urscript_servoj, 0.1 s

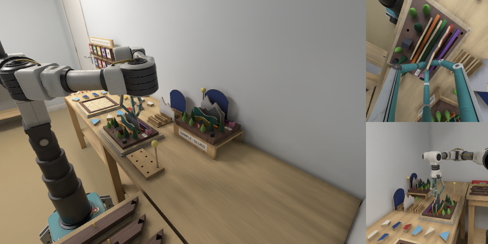R joints 94 51 -89 119 -89 96 -112, 400 -163 122, 0 -7 -100, 100 -1 0, 12, tips 0 -8 199, 13 6 199, -14 6 200. Torso joints 380. Base. Camera 31 -996 554, 56 67 -48, 76 -65 -2
servoj([1.6447, 0.8899, -1.5540, 2.0732, -1.5478, 1.6692, -1.9524])
rq_move(238)
set_thumb([0.000, -0.008, 0.199])
set_index([0.013, 0.006, 0.199])
set_middle([-0.014, 0.006, 0.200])
set_torso([0.380])
set_base([0.000, 0.000, 0.0000])

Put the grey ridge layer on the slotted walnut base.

servoj([1.6374, 0.8904, -1.5530, 2.0680, -1.5494, 1.6584, -1.9578])
rq_move(255)
set_thumb([0.000, 0.002, 0.197])
set_index([0.009, -0.002, 0.197])
set_middle([-0.009, -0.001, 0.197])
